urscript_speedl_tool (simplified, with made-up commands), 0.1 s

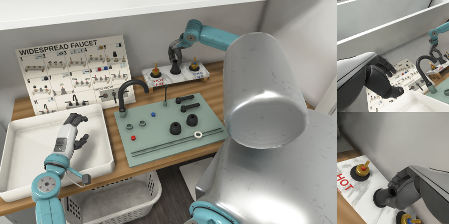R 44 590 977, 0 100 0, -48 0 88, 27, tips 8 26 124, 23 65 126, 4 70 126. L -265 561 508, 16 52 84, 8 84 -53, 40, tips 15 -19 124, 21 -75 125, 4 -74 125. Base. Camera 709, 1 69 73, 100 -2 0

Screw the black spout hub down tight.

right: speedl(in_tool([0.002, 0.003, -0.001, -0.01, 0.01, -0.28]), a=5)
right: rq_move(176)
right: set_thumb([0.000, -0.013, 0.001])
right: set_index([-0.002, 0.012, 0.002])
right: set_middle([0.000, 0.013, 0.001])
left: speedl(in_tool([0.000, 0.000, 0.000, 0.00, 0.00, 0.00]), a=5)
left: rq_move(148)
left: set_thumb([0.000, 0.000, 0.000])
left: set_index([0.000, 0.000, 0.000])
left: set_middle([0.000, 0.000, 0.000])
set_base([0.000, 0.000, 0.00])
